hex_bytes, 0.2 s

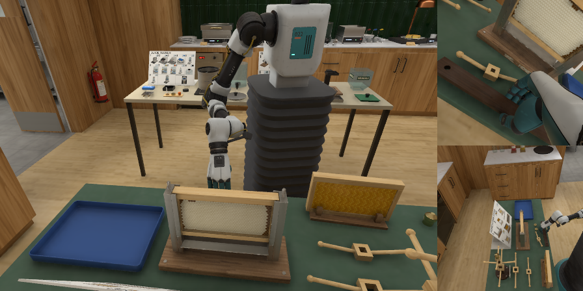R 20 567 654, 10 99 -2, -4 -2 -100, 26, tips 15 25 124, 21 66 126, 4 66 125, -12 65 121, -27 62 109. Base. Camera 599, -1 50 87, 100 2 0

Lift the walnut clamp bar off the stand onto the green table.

7F57F88A2800800800E11800800800800800800800800800800800800800800800800800800
